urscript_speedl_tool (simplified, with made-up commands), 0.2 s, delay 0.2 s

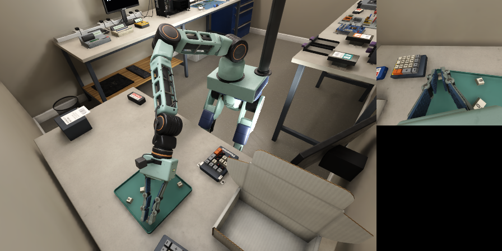R -158 592 224, -25 68 -69, -94 1 35, 13. Base. Camera 642, -5 70 71, 100 7 0

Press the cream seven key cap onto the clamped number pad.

speedl(in_tool([-0.127, 0.033, -0.147, -0.92, 0.00, 0.88]), a=5)
rq_move(242)
set_base([0.000, 0.000, 0.00])
